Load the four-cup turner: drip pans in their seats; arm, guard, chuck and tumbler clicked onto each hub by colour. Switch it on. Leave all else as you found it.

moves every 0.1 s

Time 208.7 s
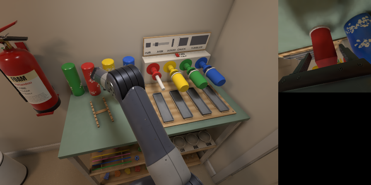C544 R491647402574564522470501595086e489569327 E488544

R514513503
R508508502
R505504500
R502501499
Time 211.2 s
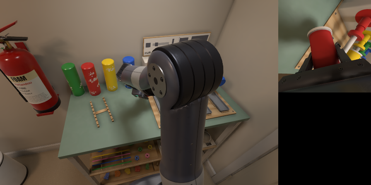C544 R513631380540582541525447581064e517536294 E488544

R521486477512513520500
R521488478511513520500
R520489479510513520500
R520490480510514521500
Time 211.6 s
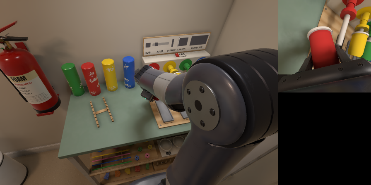C544 R521626371523584549556448564064e527531276 E488544

R520492482509514521500
R519495484508513521500
R518497487507512521500
R516500490506511519500
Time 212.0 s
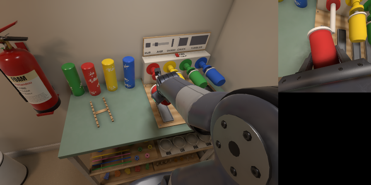C544 R529624364506583556582464545064e531530261 E488544

R514503493504510517500
R511505496503509516500
R510507499503508515500
R508509501503507513500
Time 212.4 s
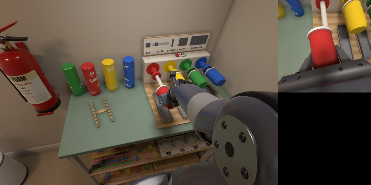C544 R533626363496581559592480533064e530530259 E488544

R507510503502507512500
R505510505501506510500
R504509507501504509500
R503508508501503507500
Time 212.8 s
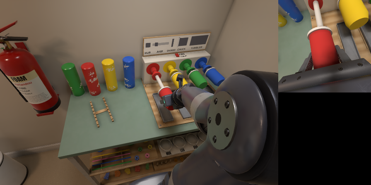C544 R535630365489578562597494525064e530530265 E488544

R502507508501503505500
R501505508501502503500
R500502506500501502500
R499500504
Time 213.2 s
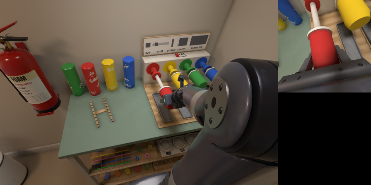C544 R536633368486577563598500522064e531530270 E488544

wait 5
R500500500
hold
hold
R500500500
hold
hold
R499500501
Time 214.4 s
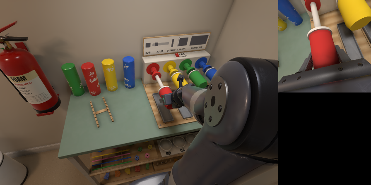C544 R535633369486577563598500522064e532530271 E488544

R498500503
R498500504499501500500
R499500505
R499500506500500500500
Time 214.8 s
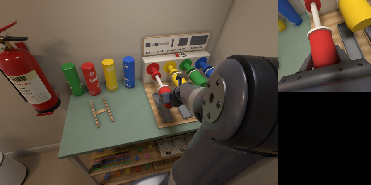C544 R535633370487577562598500521064e532530272 E488544

R499499506
R499499507
R498500509
R497500512
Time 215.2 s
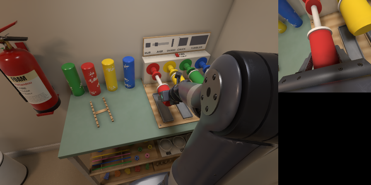C544 R534633374487577562598500521064e532531275 E488544

R497499514
R496499518
R495499521
R495500524
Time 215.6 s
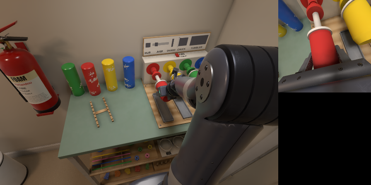C544 R532633381487577562598500521064e532532281 E488544

R495499525
R495499522
R495499519
R497499514
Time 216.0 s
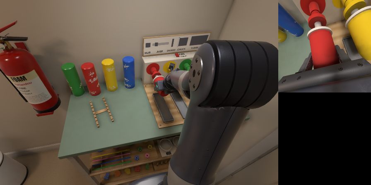C544 R530633392487578562598500521064e532534289 E488544

R498499511
R498499507
R499499504
hold
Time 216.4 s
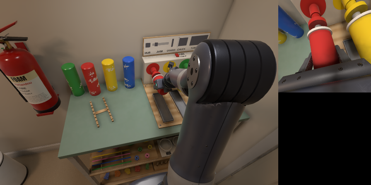C544 R530633394487578561598500521064e532534292 E488544

hold
R499499500
R500499498
hold
hold
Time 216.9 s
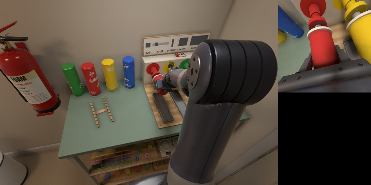C544 R530633393487578562598500521064e532534291 E488544

R499499498501500500524
hold
hold
hold
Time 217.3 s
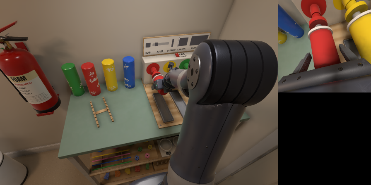C544 R529633393487577562598500521088e532534291 E488544

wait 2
R501499499
R501495496
R501489494500498499500
R499479494502495496500
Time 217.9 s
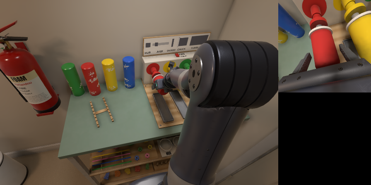C544 R530631392487577562597499522088e532533289 E488544

R495471496504491492500
R489468501505487487500
R484468506506483483500
R481472510507482481500
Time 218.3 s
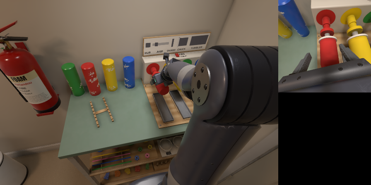C544 R525618392488575565590480539088e531532281 E488544

R478475511508482481500
R477480511507482481500
R476482511507482480500
R476486511507483480500
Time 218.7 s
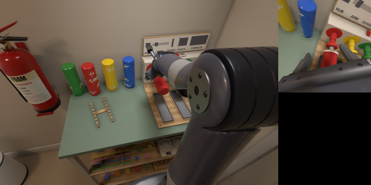C544 R517610397491571570569454556088e529531280 E488544

R476488510507483480500
R476490509506483480500
R477492509506484480500
R478495508506484480500
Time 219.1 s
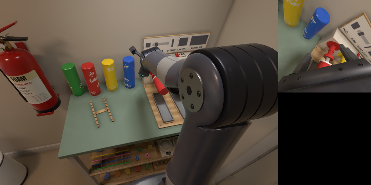C544 R505604402494566575532430564088e527532282 E488544

R478496508506484479500
R479498507506485479500
R480500507505485478500
R481501507505485478500
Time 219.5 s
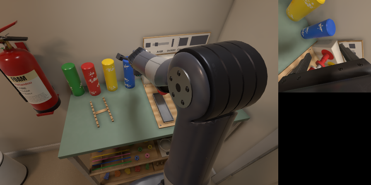C544 R496604405496561579492421561088e523533285 E488544

R482502506505485478500
R484504506505486478500
R485505506505487478500
R487507506505487477500
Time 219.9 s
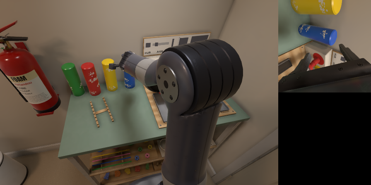C544 R488605408499556583454426549088e520534290 E488544

R488507505505486477500
R489509505505487477500
R490510506505488477500
R492511506504488476500
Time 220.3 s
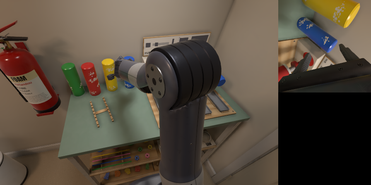C544 R483609411501550587423445532088e516536295 E488544

R494511506504488476500
R496513506504489476500
R497515507504490477500
R499513506503491480500
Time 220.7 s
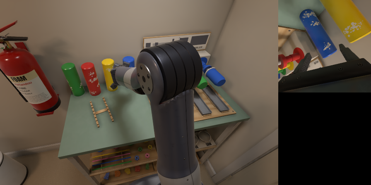C544 R481615414503544590404476515088e512539300 E488544

R501511506503492482500
R502510506502494486500
R502508505501496490500
R502505504501498494500
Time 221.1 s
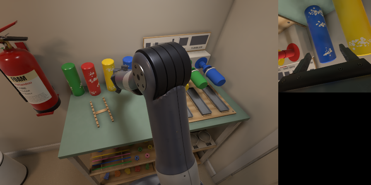C544 R481620416503541591400498505088e510542305 E488544

R502502503
hold
R501500500500500500500
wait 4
R501499499
hold
hold
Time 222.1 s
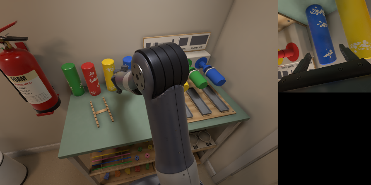C544 R481621417504541591400500504088e509543306 E488544

R502501503
R503503508
R503507516
R504511522499500500500
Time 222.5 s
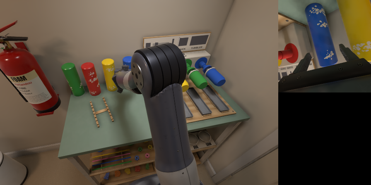C544 R482622421504541591400500504088e509544309 E488544

R504514527
R503513528
R502511524
R502508517
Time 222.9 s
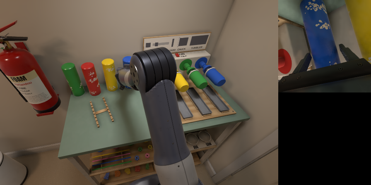C544 R483628432504542591400500504088e507551318 E488544

R502505510
R501502504
hold
hold
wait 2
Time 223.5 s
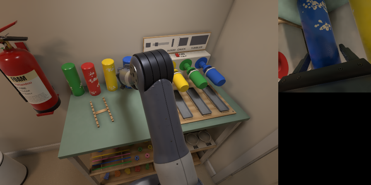C544 R483630435504542591400500504088e507553321 E488544

R501499500500500500460
R501499500500500500460
R501499499500500500460
R501499499500500500460
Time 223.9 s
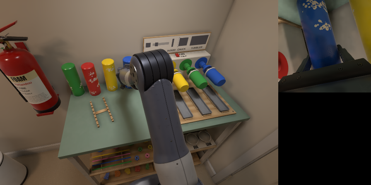C544 R483630435504542591400500504073e507553321 E488544

R501499499500500500490
R501499499500500500490
R501496497500500500490
R501492494500501502500
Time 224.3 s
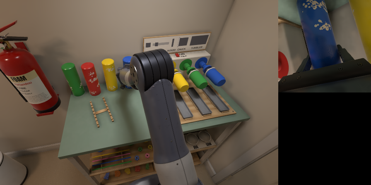C544 R483630435504542591400500504073e507553320 E488544

R502485488499502505500
R504479482498504509500
R506474474497506514500
R509472468496509518500
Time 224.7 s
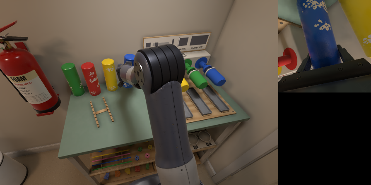C544 R485621426503546589402484512073e510546312 E488544

R512472465495510521500
R515475464495511522500
R519478463495512522500
R522481463494513522500
